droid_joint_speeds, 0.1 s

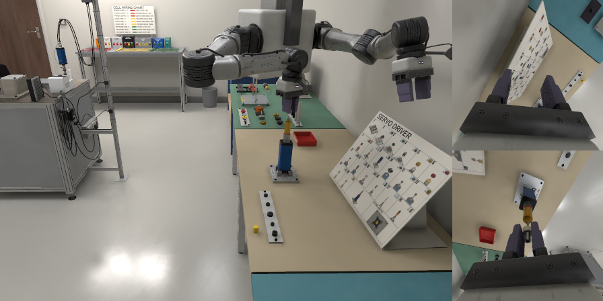R joints 80 55 -83 137 84 -93 82, 355 -205 274, 0 0 -100, -1 -100 0, 16. L joints 87 -13 -54 35 45 -90 32, 713 -75 389, 36 -3 -93, -13 -99 -2, 55. Torso joints 434. Base. Camera 1200 -979 633, -78 47 -42, 51 86 0

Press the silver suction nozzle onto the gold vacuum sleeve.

[-0.03, 0.00, -0.02, 0.00, -0.04, 0.02, 0.00, 1.00, 0.00, 0.00, 0.00, 0.01, 0.00, 0.00, 0.00, 0.41, 0.000, 0.000, 0.000, 0.00]
